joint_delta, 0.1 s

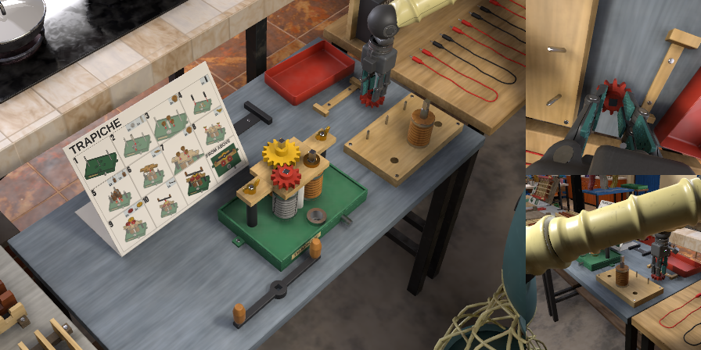R joints 119 47 47 108 -77 -64 -31, 715 -266 38, 0 1 -100, 99 -14 0, 29. Torso joints 582. Base. Camera 44 1128 1407, 40 -52 -75, -80 -60 0

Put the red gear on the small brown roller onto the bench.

R488497494499490515503522 B500500500
